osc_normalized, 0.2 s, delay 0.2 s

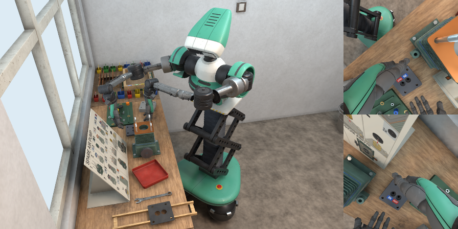R 507 -253 112, -63 50 -60, 47 -37 -80, 11, tips 69 88 86, 29 109 120, 5 117 126, -18 110 121, -41 93 105. L 459 -211 117, 65 -49 -59, 46 -37 81, 10, tips 69 -88 87, 29 -109 119, 6 -116 127, -18 -109 121, -42 -93 104. Base. Camera 1342 870 1057, -61 -56 -56, -66 75 -4

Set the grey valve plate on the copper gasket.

[0.000, 0.000, 0.000, 0.000, 0.000, 0.000, 0.77, 0.000, 0.000, 0.000, 0.000, 0.000, 0.000, 0.000, 0.000, 0.000, 0.000, 0.000, 0.000, 0.000, 0.000, 0.000, 0.000, 0.000, 0.000, 0.000, 0.000, 0.000, 0.79, 0.000, 0.000, 0.000, 0.000, 0.000, 0.000, 0.000, 0.000, 0.000, 0.000, 0.000, 0.000, 0.000, 0.000, 0.000, 0.000, 0.000, 0.000]
